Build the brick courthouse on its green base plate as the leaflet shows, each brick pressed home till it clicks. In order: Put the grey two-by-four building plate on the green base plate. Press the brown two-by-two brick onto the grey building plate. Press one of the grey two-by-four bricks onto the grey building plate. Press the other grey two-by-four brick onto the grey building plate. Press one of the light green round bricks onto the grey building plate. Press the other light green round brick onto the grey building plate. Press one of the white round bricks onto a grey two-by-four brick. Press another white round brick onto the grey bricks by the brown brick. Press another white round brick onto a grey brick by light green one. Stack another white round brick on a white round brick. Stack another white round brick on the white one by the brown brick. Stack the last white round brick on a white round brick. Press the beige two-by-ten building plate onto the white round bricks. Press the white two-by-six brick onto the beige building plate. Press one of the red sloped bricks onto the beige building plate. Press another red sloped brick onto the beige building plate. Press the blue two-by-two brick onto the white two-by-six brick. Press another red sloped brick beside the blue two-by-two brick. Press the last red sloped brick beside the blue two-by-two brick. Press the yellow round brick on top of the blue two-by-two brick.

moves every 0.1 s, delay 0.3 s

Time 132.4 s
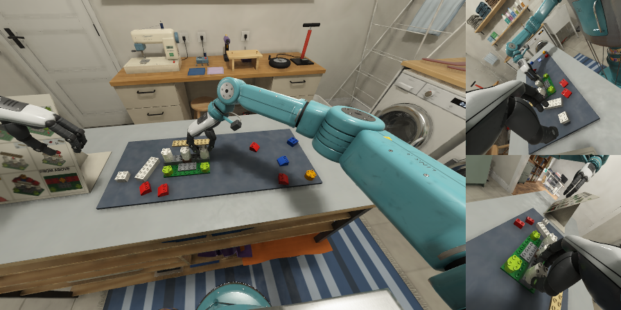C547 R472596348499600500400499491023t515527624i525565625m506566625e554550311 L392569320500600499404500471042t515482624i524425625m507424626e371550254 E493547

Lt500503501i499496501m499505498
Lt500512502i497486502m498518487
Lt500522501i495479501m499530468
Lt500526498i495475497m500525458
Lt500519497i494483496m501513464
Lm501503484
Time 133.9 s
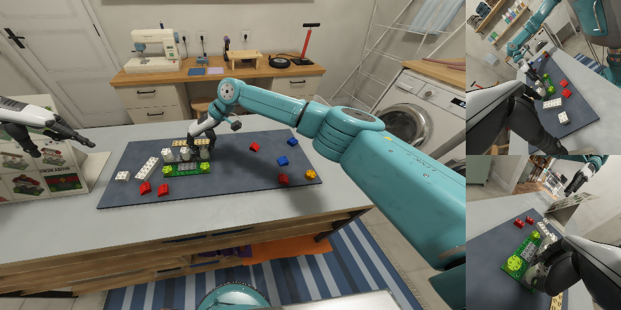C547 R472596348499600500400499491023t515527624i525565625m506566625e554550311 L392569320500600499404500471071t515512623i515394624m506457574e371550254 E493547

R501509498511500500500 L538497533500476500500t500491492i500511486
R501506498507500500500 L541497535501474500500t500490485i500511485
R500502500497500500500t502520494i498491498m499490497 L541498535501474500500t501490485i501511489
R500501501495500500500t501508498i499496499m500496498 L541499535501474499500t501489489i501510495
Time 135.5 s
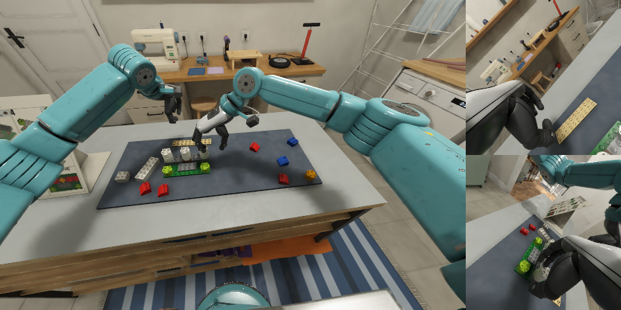C547 R482587340499600500400499495042t515518624i524575625m506575625e569546310 L450578367500600499497500400012t517473607i518435607m506457574e406553288 E493547

R544504464499504500500 L501536501500499500500m500500502
R537507469499503499500 L500526500t500501501e501509497
R528510476499503499500 L500519500e500505498
R516508486 L499511500
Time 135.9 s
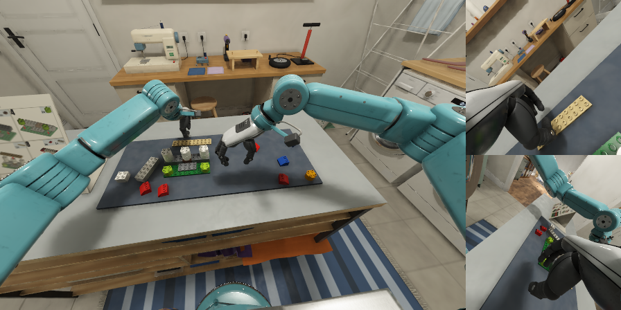C547 R503586323499600501400499503042t515518624i524575625m506575625e593545303 L455599371500600500508500400009t518471606i518437607m506456574e413562289 E493547

hold
hold
hold
L501508500
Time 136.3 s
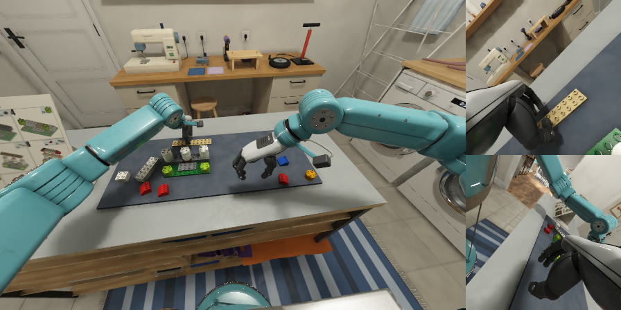C547 R513589314500600500400500506042t515518624i524575625m506575625e606546295 L455605371500600500508500400010t517471607i518436608m506457575e413565288 E493547

L501514500
L501514500
L500508500
L500505500
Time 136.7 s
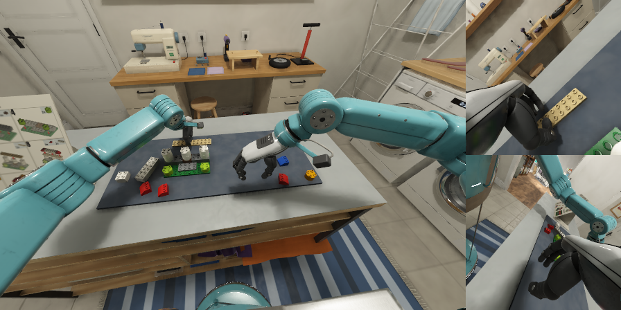C547 R513589314500600500400500506042t515518624i524575625m506575625e606546294 L455608371500600500508500400010t517471607i518436608m506457575e413565288 E493547

L500504500
L501503500
hold
L500501500
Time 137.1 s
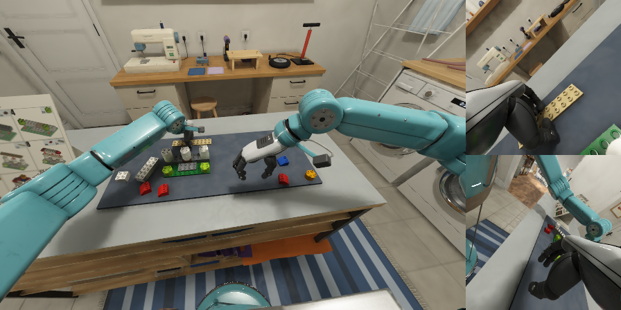C547 R513589314500600500400500506042t515518624i524575625m506575625e605546295 L455611371500600500508500400010t517471607i518436608m506457575e414567287 E493547

Lt500497500i500503500
Lt500495500i500505500
hold
Lt500500499i500501500
L500501500500499501500t501497498i501503498m500500498
Lt501493496i501506496m500500497
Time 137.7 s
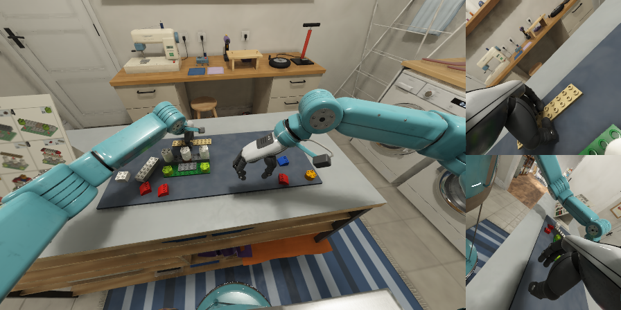C547 R513589314500600500400500506042t515518624i524575625m506575625e605546295 L455611371500600500508500400008t517470607i518438608m506457575e414567287 E493547

L500501500500500500500t501491496i501508496m500500497
Lm500500497
Lm500500497
Lt501492497i501507497m500500497
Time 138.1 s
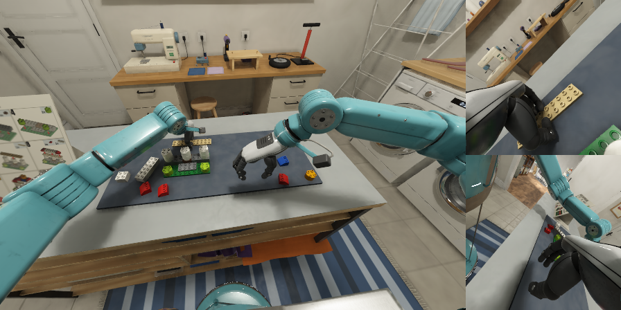C547 R513589314500600500400500506042t515518624i524575625m506575625e605546294 L455611371500600500509500400007t517470607i518438608m506457573e414567287 E493547

Lt501492496i501508496m500500497
Lt502491496i502509496m500500497
L500496500m500500497
L500488500m500500497
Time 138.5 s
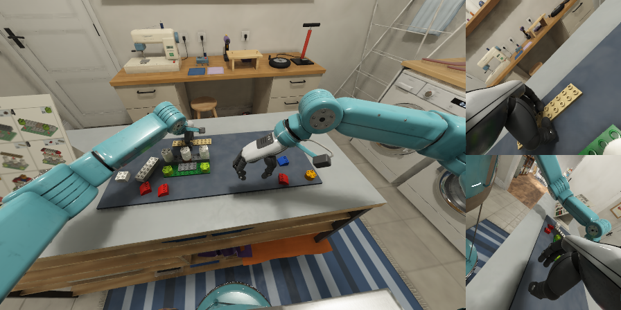C547 R513589314500600500400500506042t515518624i524575625m506575625e605546295 L455611371500600500508500400007t517469607i518438607m506456569e414567287 E493547

L500478498t501492497i501508497m500500497
L500471495t501492496m500499498
L501467486m500499498
L501467474500499500500m500499499
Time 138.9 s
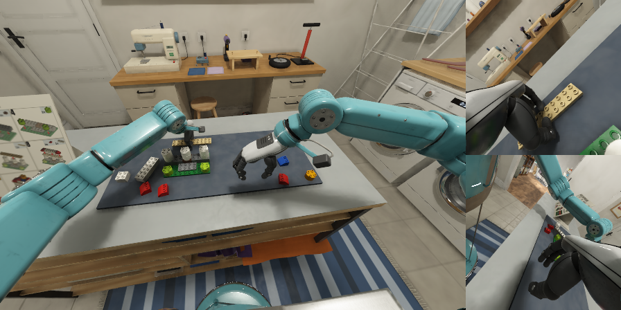C547 R513589314500600500400500506042t515518624i524575625m506575625e606546294 L455609371500600500508500400007t518469607i518438608m507456565e414567287 E493547

L501472464t501493496e478494492
L501481459499498500500t501492496e478497490
L501490461t501491496i502509495
L501497467499499500500
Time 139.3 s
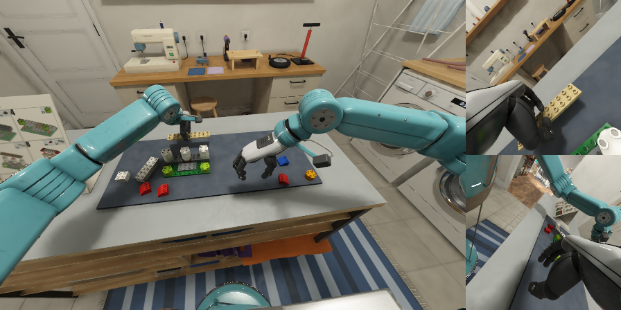C547 R513589314500600500400500506042t515518624i524575625m506575625e605546294 L455598367500600501509501400007t518469607i518438608m507455563e409563287 E493547

L501501476
L500505485
L500506492
hold
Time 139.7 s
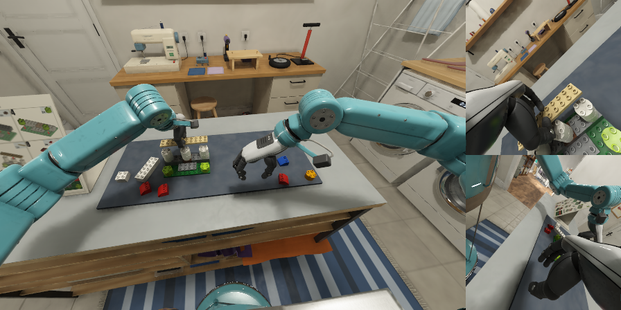C547 R513589314500600500400500506042t515518624i524575625m506575625e606546294 L456591350500600501511501401008t518469607i518438608m507455563e401563283 E493547

hold
hold
L501503501
L501506501500501501500
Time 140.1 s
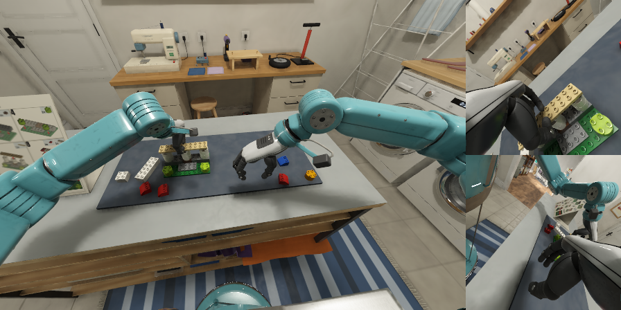C547 R513589314500600500400500506042t515518624i524575625m506575625e606546294 L456593345500600500511500401008t518469607i518438608m507455563e400565281 E493547

L500506500
L500503499
L501502499
L502502500
